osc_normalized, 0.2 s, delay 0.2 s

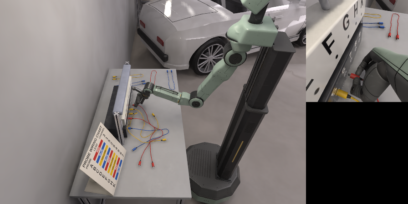R 706 -8 862, 37 39 -84, 21 -92 -34, 0, tips 22 41 129, 24 67 132, 8 54 76, -13 52 67. Base. Camera 274 1068 1977, 19 -71 -68, -97 -24 -1

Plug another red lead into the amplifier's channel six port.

[0.024, 0.001, 0.004, 0.000, 0.000, 0.000, 1.00, 0.000, 0.000, 0.000, 0.000, 0.000, 0.000, 0.000, 0.000, 0.000, 0.000, 0.000, 0.000, 0.000, 0.000, 0.000]
